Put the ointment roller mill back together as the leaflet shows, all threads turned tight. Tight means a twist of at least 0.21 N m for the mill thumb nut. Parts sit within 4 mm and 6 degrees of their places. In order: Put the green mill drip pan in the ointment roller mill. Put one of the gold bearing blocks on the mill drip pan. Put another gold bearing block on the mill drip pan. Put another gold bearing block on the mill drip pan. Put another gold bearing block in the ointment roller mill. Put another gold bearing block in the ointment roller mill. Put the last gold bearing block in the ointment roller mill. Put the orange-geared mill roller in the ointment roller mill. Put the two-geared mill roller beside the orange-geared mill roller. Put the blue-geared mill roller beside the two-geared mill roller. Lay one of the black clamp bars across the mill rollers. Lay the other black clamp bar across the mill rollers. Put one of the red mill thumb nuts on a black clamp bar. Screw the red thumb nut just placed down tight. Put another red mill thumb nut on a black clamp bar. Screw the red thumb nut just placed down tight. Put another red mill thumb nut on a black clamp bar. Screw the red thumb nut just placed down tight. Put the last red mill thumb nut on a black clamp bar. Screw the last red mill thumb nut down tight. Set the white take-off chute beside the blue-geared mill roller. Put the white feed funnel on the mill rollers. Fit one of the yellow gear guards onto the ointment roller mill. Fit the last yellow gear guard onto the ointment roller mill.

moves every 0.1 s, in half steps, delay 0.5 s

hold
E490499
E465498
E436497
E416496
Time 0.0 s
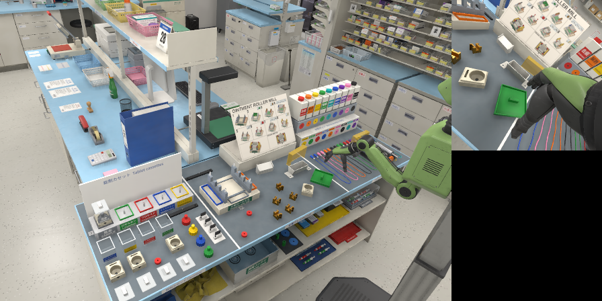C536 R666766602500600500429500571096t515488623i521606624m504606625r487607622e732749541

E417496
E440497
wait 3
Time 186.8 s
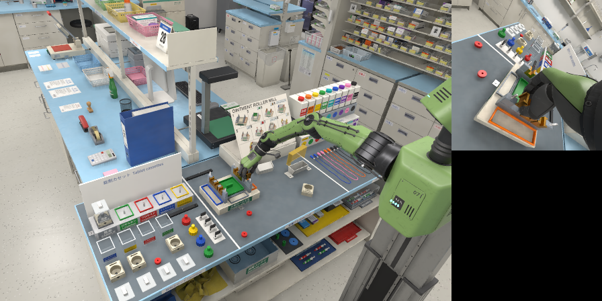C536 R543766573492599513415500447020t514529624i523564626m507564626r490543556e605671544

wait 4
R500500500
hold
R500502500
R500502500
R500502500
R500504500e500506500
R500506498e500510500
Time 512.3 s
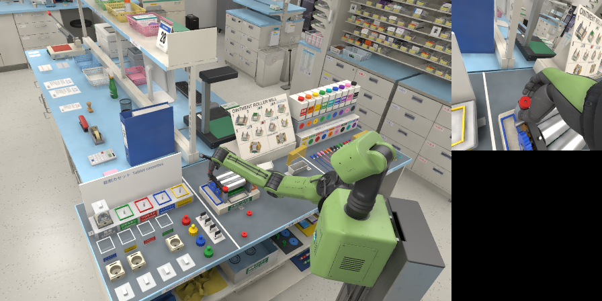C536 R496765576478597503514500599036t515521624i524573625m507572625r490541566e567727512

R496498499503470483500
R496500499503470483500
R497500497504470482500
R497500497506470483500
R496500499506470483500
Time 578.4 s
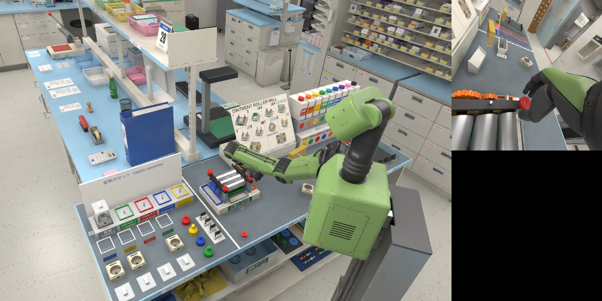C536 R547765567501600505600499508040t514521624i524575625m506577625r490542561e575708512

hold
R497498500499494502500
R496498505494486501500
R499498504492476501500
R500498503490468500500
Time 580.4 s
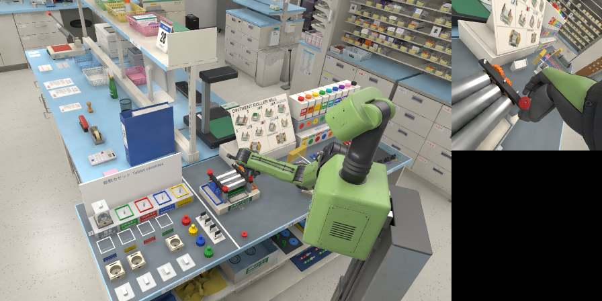C536 R547765567502600499558500581037t515521624i524572625m506573625r490540566e597714511

Rt500512500i500488500m500488500
Rt500511500i500489500m500489500
Rt500501500i500498500m500497499
Rt502513495i499494497m500493496r500501499
Rt503525490i498489495m499487493r500500497
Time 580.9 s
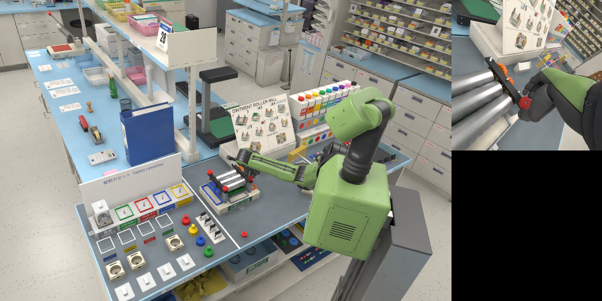C536 R546765567503600498554500584031t515524624i524569626m506569625r490540566e597714511

Rt504531487i497485494m499484492
Rt503529488r500500497
Rt503529488i497485495m500484493r500500497
R500498500500502500500
R501498498502506501500r500500497
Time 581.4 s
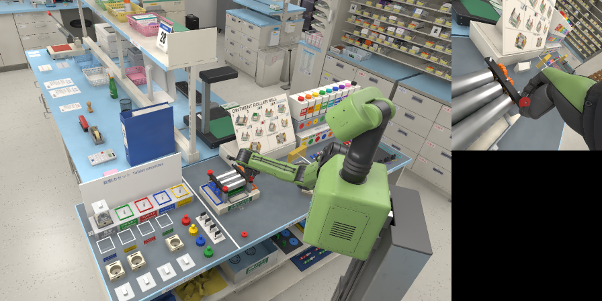C536 R546765567503600498555500584019t515529624i524562625m506565625r490540565e597714511

R501498498502514504500
R501498498504522505500r500501497
R501498498504528508500
R501498498504532505500
R501498498502534504500t507529488r500501498
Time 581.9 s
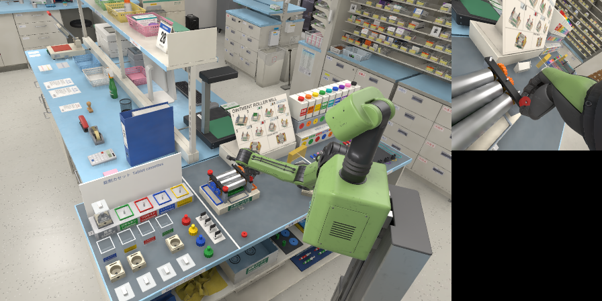C536 R546765567502600499556500583018t515530624i524562625m507565625r490540560e597714511

R501498498499534502500
R502498497496534499500t511530488i497487495r500501499
R501498496495534496500
R501498496495534496500
R501498496495534496500t515530488m497483492r499501500
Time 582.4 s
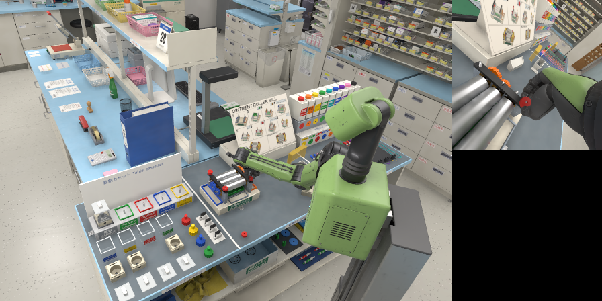C536 R546765567497600502575501566018t510530623i524561625m507565625r490541557e593714511

R500498497495536496500
R498498499500536497500t517530488i497486495m498484493
R500498497506534499500
R498498499510532500500t519530488
R498498499512532501500i496485494m500487495
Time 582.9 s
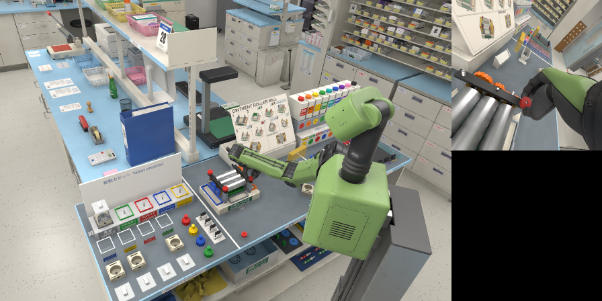C536 R547765567499600499591501542017t508530623i524561625m507564625r490542556e583711512

R497498500512530501500t520530487i496484493m500487494
R497498500510524500500
R497498500506516499500t523529487i495483493
R499498502
hold
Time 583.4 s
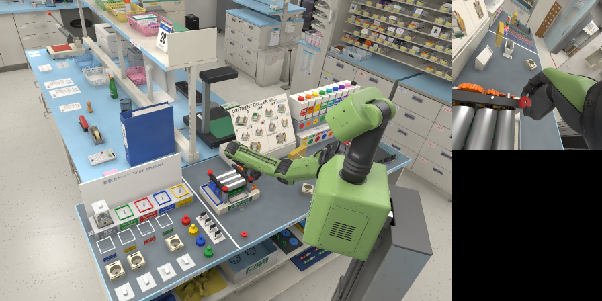C536 R547765566500600503599499516015t507531623i525562625m506562624r489543556e577709512

R500498500500502500500
Rt511526490i497485495m500487495
Rt505511497i498494498m500494498
Rt500499500i500501500m500501500
Rt500498500i499502500m500502500
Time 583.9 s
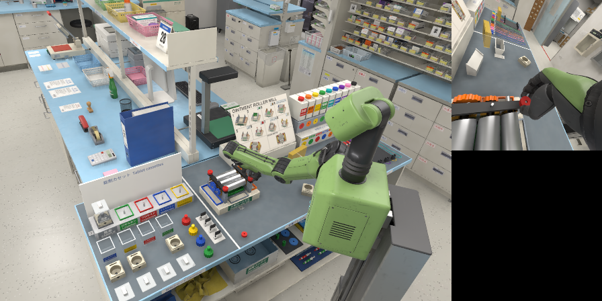C536 R546765567501600508600499502018t516530624i524562625m506563625r489543556e574707513

Rt501497500i500503500m500503500
R498500499t501497500i500503500m500504500
Rt501493500i500508500m500508500r500498504
Rt500494500i499507500m501505500r500499505
Rt499496500r501499505
Rr501499505
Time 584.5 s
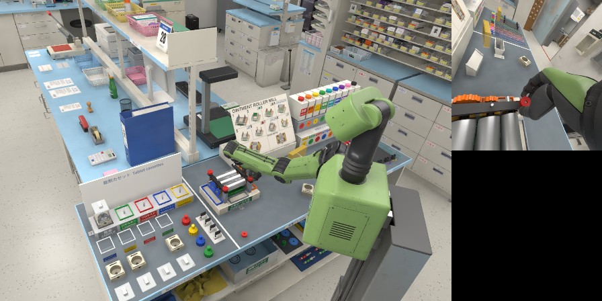C536 R547765567501600508600499502023t515527624i525565626m505565625r489543556e574707513

Rr501499505
Rr500499504
hold
hold
R500496500
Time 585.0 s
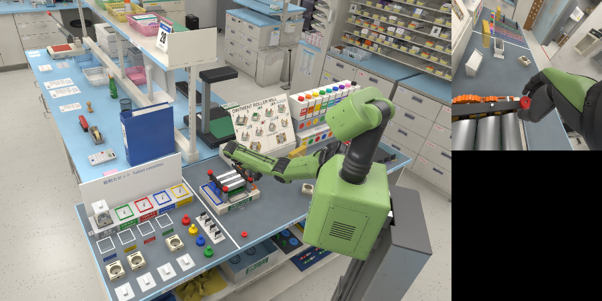C536 R546765567501600508600499501036t516521624i524572626m506572625r489542560e574707513

R500486500e500486500
R500472500e500472500
R500466500e500464500
R501474498e500474500
hold
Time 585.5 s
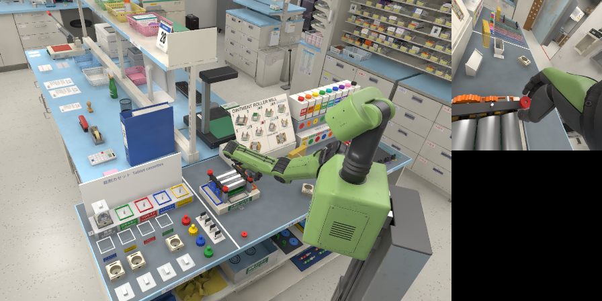C536 R546765567501600508600499501037t515521624i524573626m506572625r490540566e574707513

hold
hold
hold
hold
R503488510
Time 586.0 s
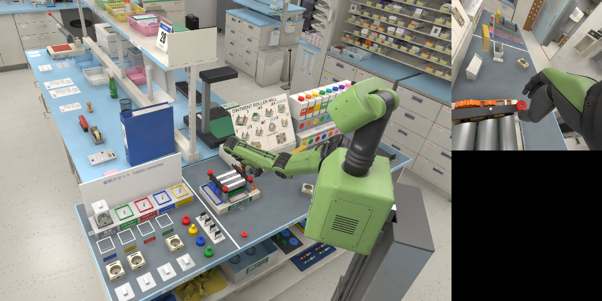C536 R546759567501600508600499501037t515521624i524573626m506572625r490540566e574701513

R508480519503500500500t500498500i500503499m500503500
R530488523510496497500
R554506518516492495500t500498500i500502500m500503500
R578522507522486491500
R588530489522480491500
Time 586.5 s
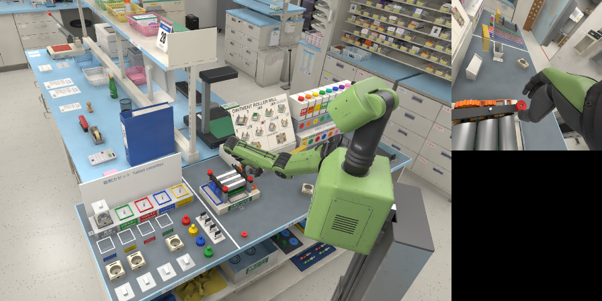C536 R547758567501600508600499501037t515521624i524573626m506572625r490540566e574701513

R577542458514476491500
R558548431505474496500
R541552413497476498500
R535548408491478498500
R532542406486480499500
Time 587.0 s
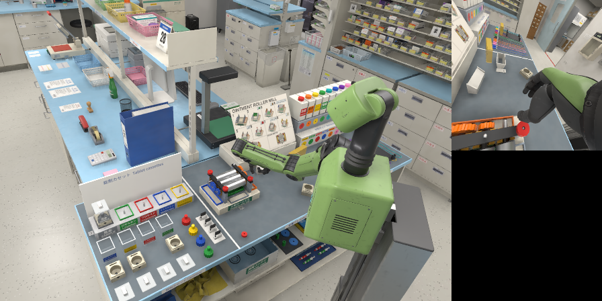C536 R559759571504598521599494509042t515519624i524575625m506575625r490540566e585704513

R532536401483482499500
R532528401481484498500
R534522403480484497500
R531512416482488497500
R527504435486492495500
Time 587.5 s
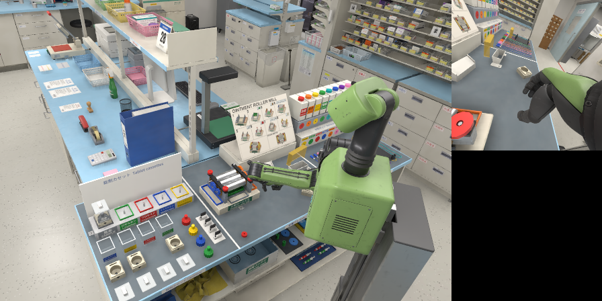C536 R573772552502597522595491530042t515519624i524575626m506575625r490540566e611713503

R515502464
R504500488497498498500
hold
hold
hold
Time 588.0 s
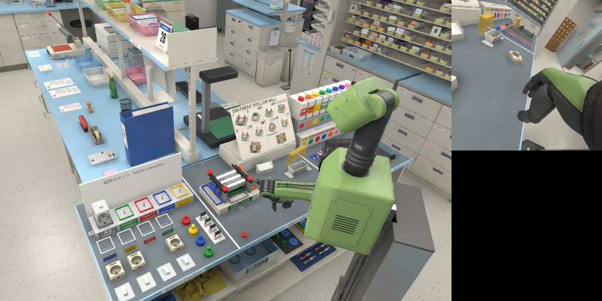C536 R582777527502600508590495544042t515519624i524575626m506575625r490540566e626716491

hold
hold
R498502499
hold
R500500500500500500500
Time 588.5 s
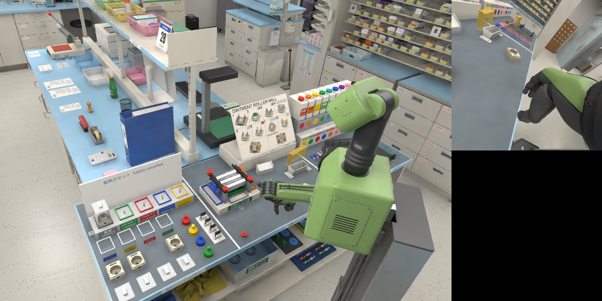C536 R583777524503600505589495546042t515519624i524575626m506575625r490540566e628716489

R500500500
hold
B500500504
B499500514
B498500530
B496500546
R497498497 B495500558
B495500567
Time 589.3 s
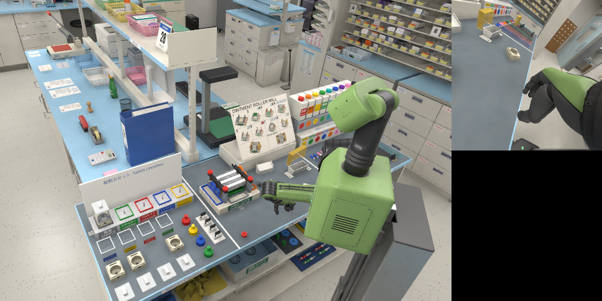C536 R583777524503600505589495546042t515519624i524575626m506575625r490540566e628716489

B495500572
R499500501 B494500574
B494500571
B495500566
B496500556
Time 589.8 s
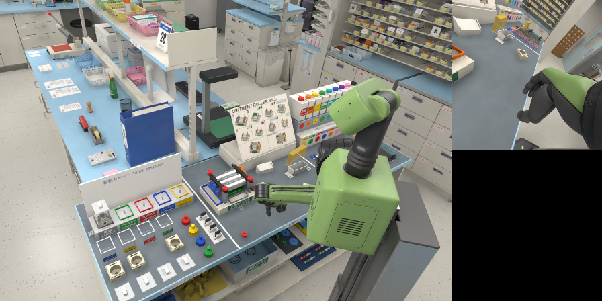C536 R568777520502600505581495558042t515519624i524575626m506575625r490540566e615716492

B496500542
B497500527
R503500501
hold
hold
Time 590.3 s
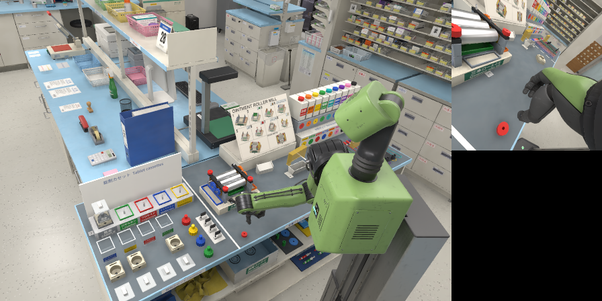C536 R546777508501600506566495575042t515519624i524575626m506575625r490540566e600716492

hold
hold
hold
hold
hold
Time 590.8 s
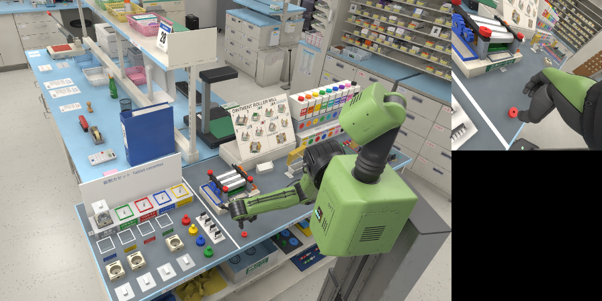C536 R539777503501600506559495581042t515519624i524575626m506575625r490540566e594716492

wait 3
R499514498498504501500
R499532498498506501500
R499548498496506500500
R499556498494506501500
R499556498495504503500
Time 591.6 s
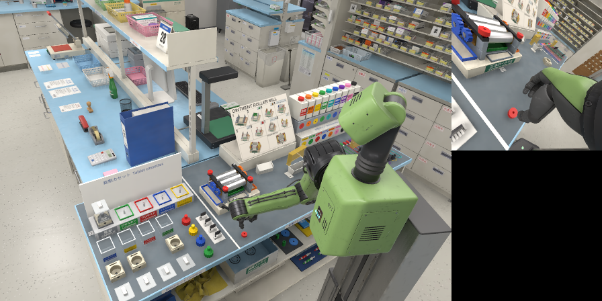C536 R539777503501600506559495581042t515519624i524575626m506575625r490540566e594716492

R500550500495502503500
R500538500496502500500
R502528499
R500514500498500501500
R500504500
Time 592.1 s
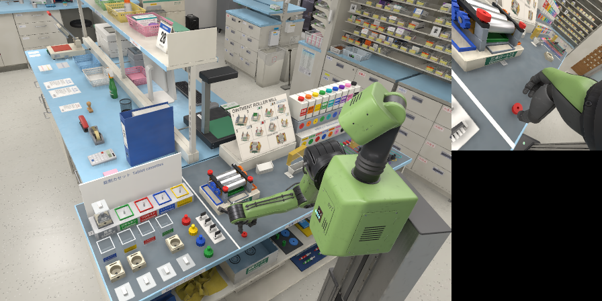C536 R538788502500600502563498578042t515519624i524575626m506575625r490540566e592719487

hold
Rt500504500i500495500m500496500
Rt500512500i500488500m500488500
Ri500487500m500488500
Rt500510500i500494500m500493500
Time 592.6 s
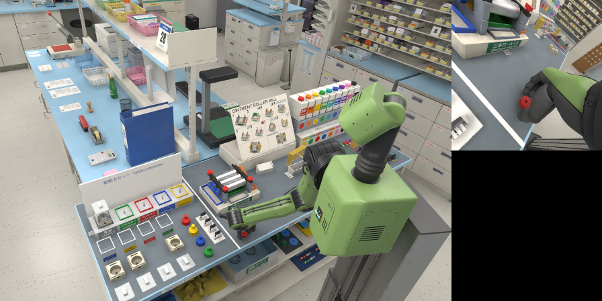C536 R538796502500600499564501577042t515519624i524575626m506575625r490540566e591720485

Rt500499500i500498500
Rt501503499i499497499m500498499
Rt501507498i499495498m500496498r500500497
Rt501511497i499494498m500495498
Rr500500497
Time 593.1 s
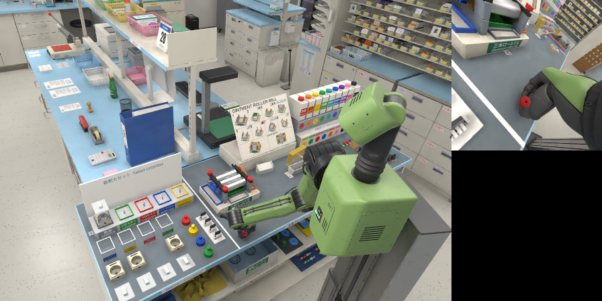C536 R538796502500600499563501577022t515528625i524565626m506565626r490540566e591720485

Rt501512497i499494499m499495499r500500497
Rt501511497
Rr500500497
Ri499493498m500495498r500501497
R500498500
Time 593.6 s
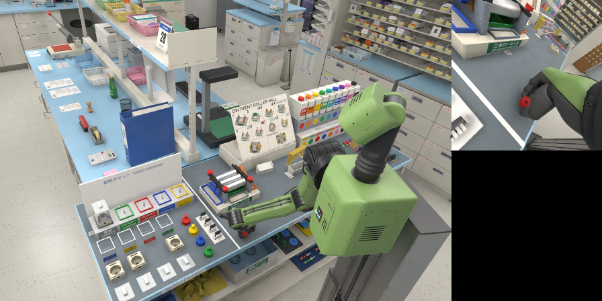C536 R538796502500600499563501577021t515528624i524564625m507564625r490540563e591720485

R500484500500496500500r500501497
R498470501500490500500
R492458506502484499500
R481452516502482499500r500501499
R452452530504480498500
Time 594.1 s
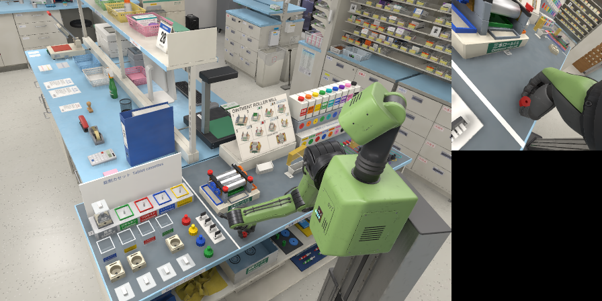C536 R538796502500600499563501577020t515529624i524564626m506564625r490541559e591720485

R426454540504478498500
R415454548504476498500
R415454550504476498500
R417456549502476499500
R418458551502476499500
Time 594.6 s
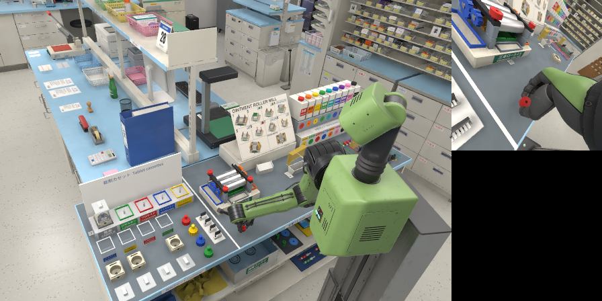C536 R536786505500600501554499584020t515529624i524564626m506564625r490542556e592718489

R418458551502478499500
R416460552502478499500
R415462553500478500500
R415460555500478500500
R417460554499476498500
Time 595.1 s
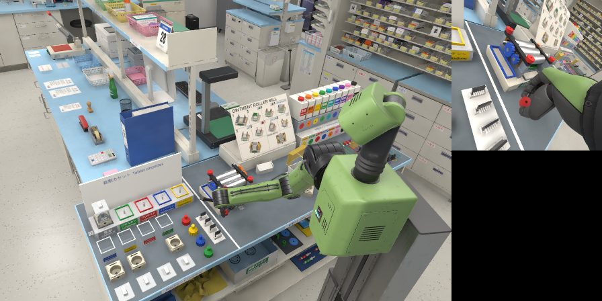C536 R513775518502600503534496594020t515529624i524564626m506564625r490543556e578714496

R417460554498476496500
R419460553497474499500
R422460554498474501500
R434462548501476502500
R451468537501480502500
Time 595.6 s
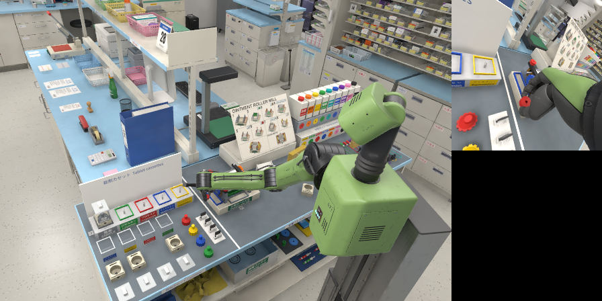C536 R491764532502600504514496599020t515529624i524564626m506564625r490543556e562708499

R474482519501488502500t500510497
hold
R502498499501500502500
hold
hold
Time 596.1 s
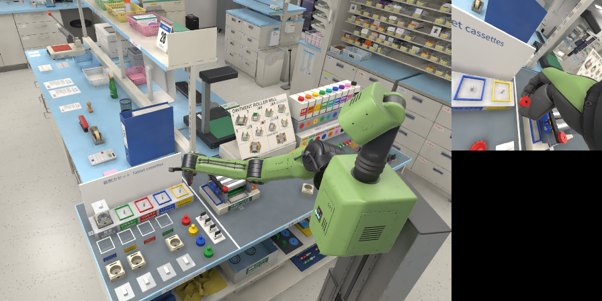C536 R470754546503600502490498599020t515529624i524564626m506564625r490543556e543698500

R500500500 B502500492
B506500479
B511500462
R499502503 B515499447
R500502504 B518499436
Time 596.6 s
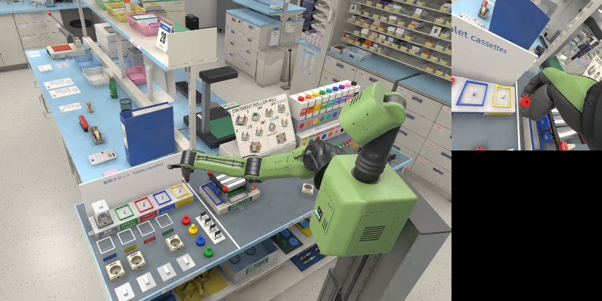C536 R469753547502600503488497599020t514528624i524563626m506564625r490543556e543697500

B520499429
B521499425
R502500499 B521498424
B521498428
B518499437
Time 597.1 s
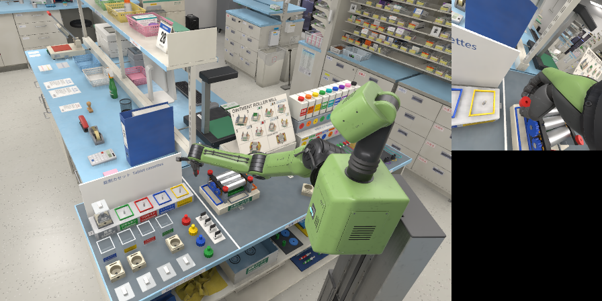C536 R484753565502600503503497600020t514528624i524563626m506564625r490543556e550697508

R499498499500500500500 B515499448
B511499460
B507500476
R500498497
R498498496
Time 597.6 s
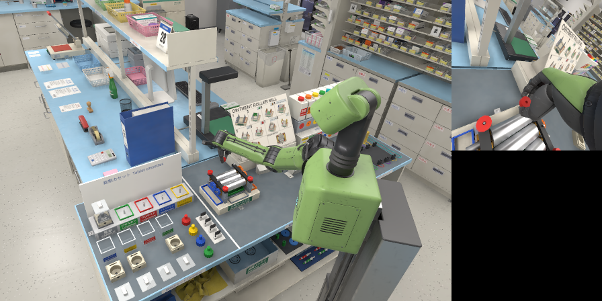C536 R517753592503600502528497596020t514528624i524563626m506564625r490543556e567697519

hold
hold
hold
hold
hold
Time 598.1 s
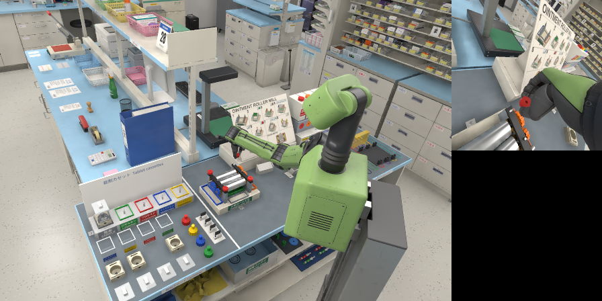C536 R529753598503600501536498593020t514528624i524563626m506564625r490543556e572697521

hold
hold
hold
hold
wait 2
R494506498499500502500
